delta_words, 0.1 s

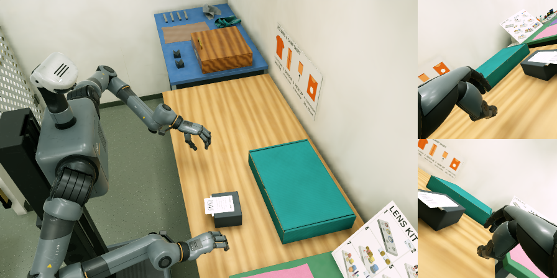R -46 1121 625, 45 86 25, 82 -51 25, 44, tips 17 17 124, 26 77 125, 6 77 125, -15 78 121. L -103 1071 1082, 31 93 -19, -93 34 14, 39, tips 17 -19 124, 26 -75 124, 6 -75 124, -15 -75 121. Base. Camera 1214, -4 69 72, 100 6 0

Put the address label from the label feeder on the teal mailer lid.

R left 20 down 3 away 24 tipaway 1 cw 3 tipright 8 close 4t500503500i500497500m500498500r500498500 L left 1 tipaway 0 open 1t500500500i500500500m500501500r500500500 B500500500
